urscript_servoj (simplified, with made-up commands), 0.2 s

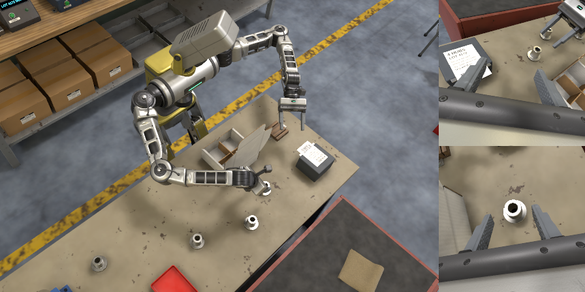R joints 76 27 -63 71 -83 75 -43, 570 -54 95, 10 63 -77, 99 -16 0, 63. L joints 98 76 -95 119 -85 29 -2, 500 196 173, 64 -62 -46, -69 -72 0, 78. Torso joints 343. Base. Camera 904 -787 1429, -35 45 -82, 71 70 8
right: servoj([1.3230, 0.4785, -1.0955, 1.2413, -1.4410, 1.3067, -0.7471])
right: rq_move(109)
left: servoj([1.7180, 1.3211, -1.6579, 2.0706, -1.4800, 0.5070, -0.0403])
left: rq_move(74)
set_torso([0.343])
set_base([0.000, 0.000, 0.0000])

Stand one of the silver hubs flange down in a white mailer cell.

right: servoj([1.3137, 0.4723, -1.0991, 1.2363, -1.4463, 1.2964, -0.7519])
